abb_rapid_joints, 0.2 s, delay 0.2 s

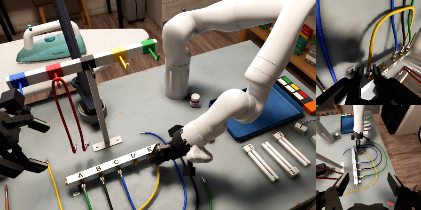R joints -7 -9 3 123 -45 68 101, 338 -177 344, 20 63 -75, 95 -31 -1, 85. L joints -24 58 -51 121 6 28 -9, 322 92 53, -33 -56 -76, -8 -79 61, 21. Camera 713 -136 779, -59 34 -73, 51 86 -1
T_ROB_R: MoveAbsJ [-7.5,-9.2,3.2,123.0,-44.6,68.0,100.8], vmax, fine, tool0;
T_ROB_R: g_MoveTo 85.3;
T_ROB_L: MoveAbsJ [-23.9,57.9,-51.2,120.7,6.4,27.8,-9.2], vmax, fine, tool0;
T_ROB_L: g_MoveTo 20.9;

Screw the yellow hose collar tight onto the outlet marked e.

T_ROB_R: MoveAbsJ [-7.5,-9.3,3.2,123.0,-44.7,68.0,100.9], vmax, fine, tool0;
T_ROB_R: g_MoveTo 85.4;
T_ROB_L: MoveAbsJ [-4.0,44.5,-39.8,117.6,6.0,32.9,-24.8], vmax, fine, tool0;
